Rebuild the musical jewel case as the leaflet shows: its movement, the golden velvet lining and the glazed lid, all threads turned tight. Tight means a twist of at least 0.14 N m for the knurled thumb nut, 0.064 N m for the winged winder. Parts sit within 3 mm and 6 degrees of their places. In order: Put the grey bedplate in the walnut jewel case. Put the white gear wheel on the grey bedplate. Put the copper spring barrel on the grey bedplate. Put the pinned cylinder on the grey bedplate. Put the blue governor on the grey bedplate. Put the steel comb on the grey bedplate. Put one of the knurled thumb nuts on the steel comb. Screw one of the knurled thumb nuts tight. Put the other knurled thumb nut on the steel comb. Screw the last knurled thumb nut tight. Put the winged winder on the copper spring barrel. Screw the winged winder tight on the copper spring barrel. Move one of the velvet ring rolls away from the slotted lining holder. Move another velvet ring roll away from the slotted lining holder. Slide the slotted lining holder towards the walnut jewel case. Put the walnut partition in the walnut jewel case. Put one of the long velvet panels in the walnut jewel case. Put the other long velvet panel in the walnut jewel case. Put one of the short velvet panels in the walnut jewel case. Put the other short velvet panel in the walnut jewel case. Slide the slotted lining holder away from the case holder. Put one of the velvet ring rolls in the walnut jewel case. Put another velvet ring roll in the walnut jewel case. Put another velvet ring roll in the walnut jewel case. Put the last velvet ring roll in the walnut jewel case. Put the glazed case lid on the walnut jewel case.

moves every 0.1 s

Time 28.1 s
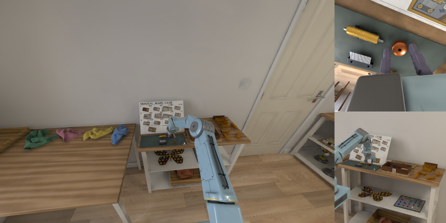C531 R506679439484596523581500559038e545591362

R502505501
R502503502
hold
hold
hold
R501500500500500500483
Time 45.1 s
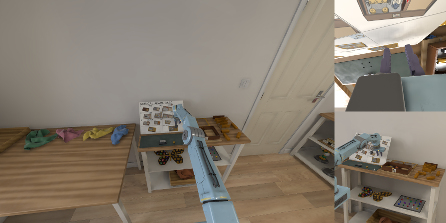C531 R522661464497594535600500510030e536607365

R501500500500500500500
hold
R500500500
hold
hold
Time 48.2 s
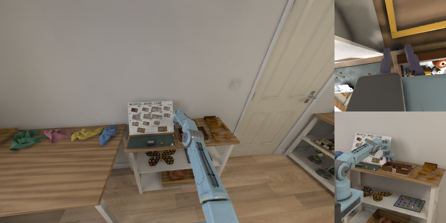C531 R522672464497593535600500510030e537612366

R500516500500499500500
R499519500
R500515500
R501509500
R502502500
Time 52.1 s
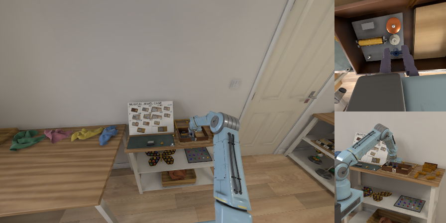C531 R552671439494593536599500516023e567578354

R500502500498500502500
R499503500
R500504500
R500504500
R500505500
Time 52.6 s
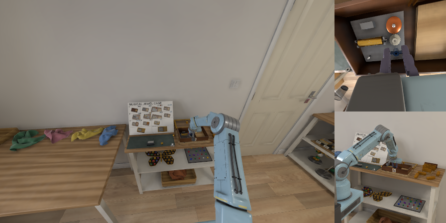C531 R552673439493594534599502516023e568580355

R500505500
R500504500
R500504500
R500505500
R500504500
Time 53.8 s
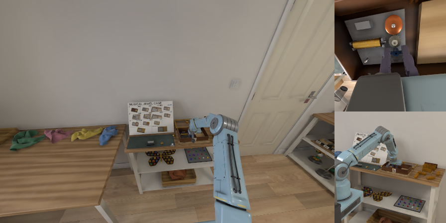C531 R552677439493594534599502517023e567582356

hold
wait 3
R499500500500501500510
R498500500500501500506
hold
hold
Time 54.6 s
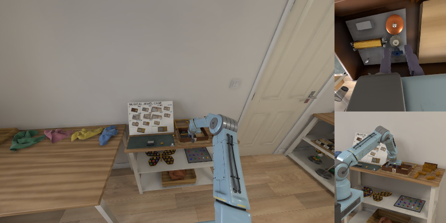C531 R551677439493594534599502516029e567582356

hold
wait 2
R498487499
R495475498
R484471495499500499500
R471476493497500499540
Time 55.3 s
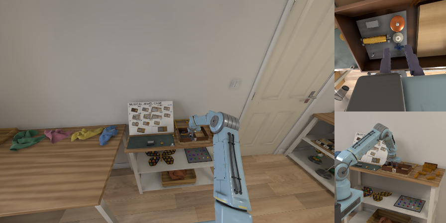C531 R548668438494594534599501516029e564576354

R457486491495500499540
R451495489494501499540
R448499488494501499500
R448500487494501499500
R448501487494500499500
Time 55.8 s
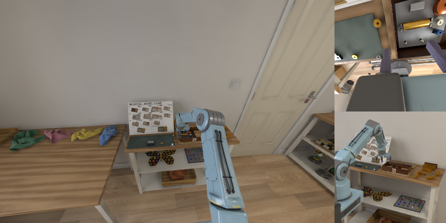C531 R523664432496597524599501514071e547572353

R447501488494500499500
R447500488495501499500
R448500488495501499500e469508501
R447501487494500500500
R448501487494501500500
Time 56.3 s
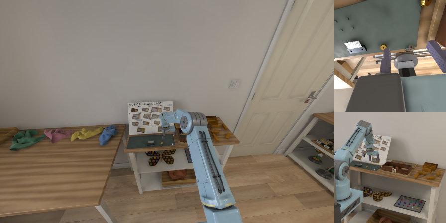C531 R494665425498599514599501513071e529576354

R448501488494501499500
R448500488495500499500
R447502488495500499500
R449505488495501499500
R458516490495501499500
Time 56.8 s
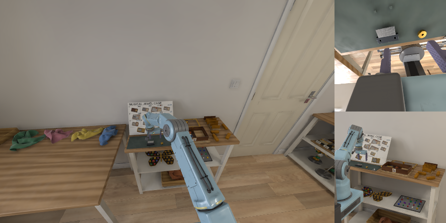C531 R466666418500600504599500512071e509586353

R470525493
R483527497498500500500
R494522499
R499514500
hold
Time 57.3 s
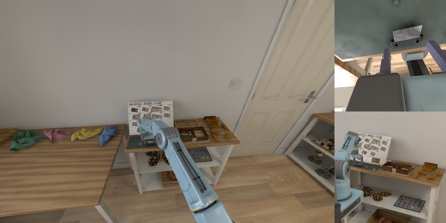C531 R458677416501600500599499511071e502598354

hold
hold
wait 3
R500505500
R501509500
R501511501
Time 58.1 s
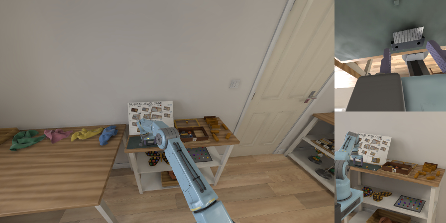C531 R458679416500600500599500511071e502598354

R501509501500499501500
R501505500
R502501500
R502500500
hold
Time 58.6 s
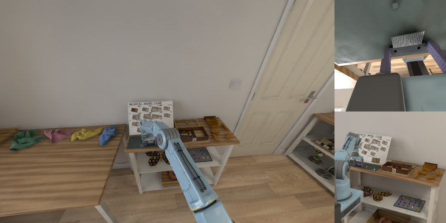C531 R459682417500600500599500512071e503599355

R500500500
R500500500500500499483
hold
hold
hold
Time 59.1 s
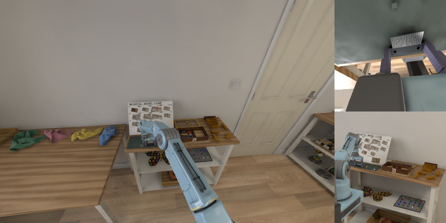C531 R459682416500600500599500512064e503600355

hold
hold
hold
hold
R504490501
R512480502
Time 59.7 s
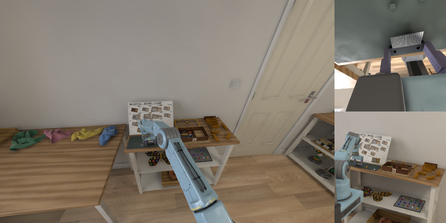C531 R460679417500600501599500512063e503598354

R528478505
R542482508
R551486510499501500500e538478505
R552487510
R553489510
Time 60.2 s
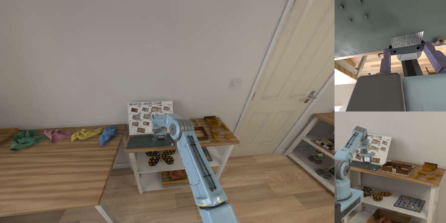C531 R484670422500600500599500511063e519587356

R552490509
R553490510500500500500
R552489510
R552489510
R552490509
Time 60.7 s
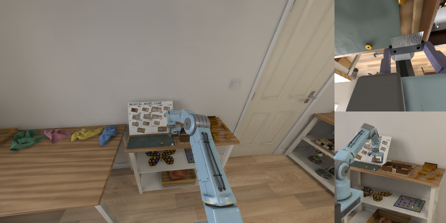C531 R509665427500600500599500511063e536580357

R552492510500501500500
R550495509
R541508508
R528521506
R515526503
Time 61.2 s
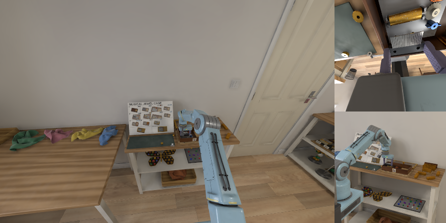C531 R533669431499600500599501511063e548582358

R505522501
R501513500
R500505500
hold
hold
hold
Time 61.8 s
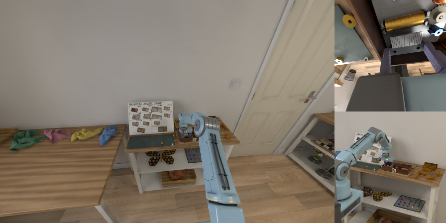C531 R534674431500600500599500511063e549585360

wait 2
R500500501
R500500501500500498500
R500502501e500503501
R500504501
R501506500
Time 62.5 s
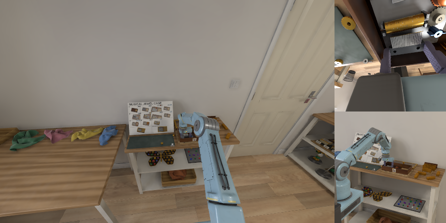C531 R534675432501600500599499511063e549587360

R499506500
R499505500
R500507500
R500500500500500500500
hold
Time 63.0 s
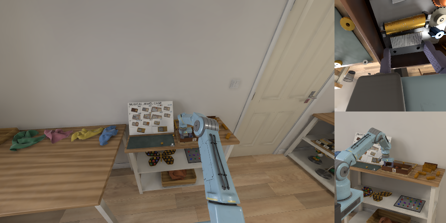C531 R534676432502600500599498510063e549587360

hold
hold
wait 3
R499501499
R499501498499500500500
hold
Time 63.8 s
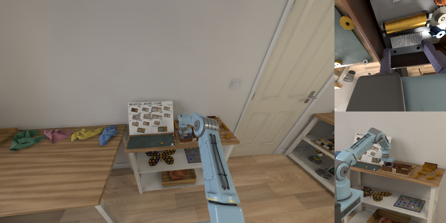C531 R534676431501600499599499510063e549587361

R501500500
R501500501
hold
R499500501
R498500501
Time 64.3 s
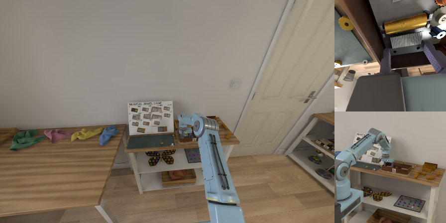C531 R534676431501600499599499510063e549588361

R499500500
hold
R500501499
R500502500
R500503501
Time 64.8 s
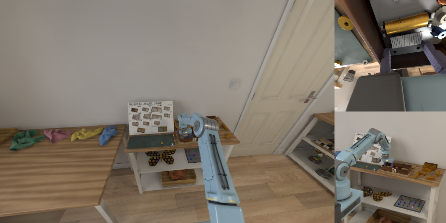C531 R534677431501600499599499510063e549588361

R500504500
R500505500
R500506500
R500508500
R500510500
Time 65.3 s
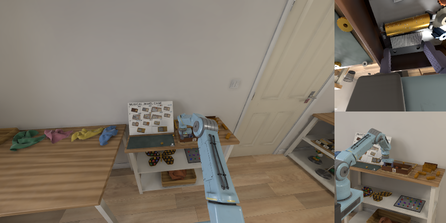C531 R534678432502600500599498510063e548588361

R500501500500500500500
hold
hold
hold
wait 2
R501501500
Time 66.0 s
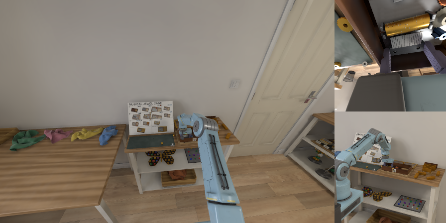C531 R534677431502600500599498510063e548588361

R502501501
hold
R500500501
R499500501
R499500500
hold
